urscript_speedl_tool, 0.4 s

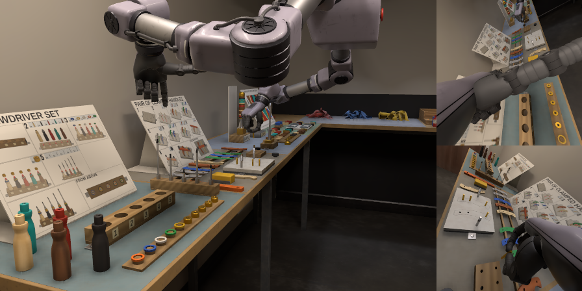R 149 240 1632, 0 100 1, -85 0 -53, 0, tips 15 37 108, 21 53 109, 5 44 66, -12 42 59, -27 39 53. L -141 74 904, 3 99 -17, 14 -17 -97, 76, tips 122 -1 32, 30 -143 97, 5 -40 64, -11 -38 59, -27 -36 55. Base. Camera 1196, 0 18 98, 100 0 0

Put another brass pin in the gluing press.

speedl(in_tool([0.194, 0.130, 0.000, 0.01, -0.01, -0.40]), a=5) # right
rq_move(254) # right
set_thumb([0.000, 0.006, -0.003]) # right
set_index([0.000, -0.003, -0.001]) # right
set_middle([0.000, 0.003, -0.005]) # right
set_ring([0.000, 0.003, -0.005]) # right
set_little([0.000, 0.002, -0.003]) # right
speedl(in_tool([0.000, 0.000, 0.000, 0.00, 0.00, 0.00]), a=5) # left
rq_move(55) # left
set_thumb([0.000, 0.000, 0.000]) # left
set_index([0.000, 0.000, 0.000]) # left
set_middle([0.000, 0.000, 0.000]) # left
set_ring([0.000, 0.000, 0.000]) # left
set_little([0.000, 0.000, 0.000]) # left
set_base([0.000, 0.000, 0.000])
